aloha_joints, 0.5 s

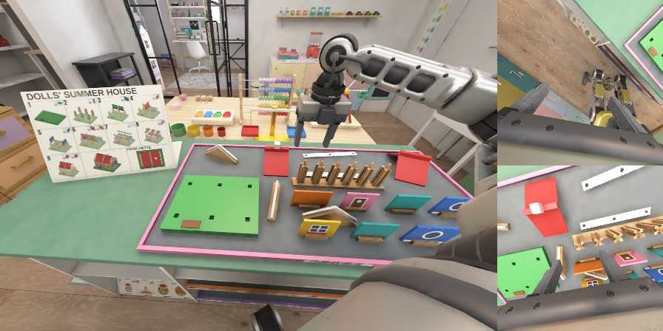R joints 97 74 -84 107 -85 101 -118, 396 -361 180, 0 0 -100, -46 -89 0, 70. L joints 20 114 17 126 -48 104 -139, 243 323 318, 0 0 -100, 0 -100 0, 110. Torso joints 364. Base. Head -25 42. Camera 116 -35 444, 67 -32 -67, -42 -91 0
[0.356, 1.992, 0.294, 2.199, -0.833, 1.818, -2.430, 1.00, 1.686, 1.291, -1.467, 1.873, -1.475, 1.762, -2.065, 0.63, 0.364, 0.000, 0.000, 0.000, -0.437, 0.732]

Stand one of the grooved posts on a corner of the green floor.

[0.356, 1.992, 0.294, 2.199, -0.833, 1.818, -2.430, 1.00, 1.594, 1.303, -1.505, 1.899, -1.542, 1.656, -2.062, 0.34, 0.364, 0.000, 0.000, 0.000, -0.437, 0.732]
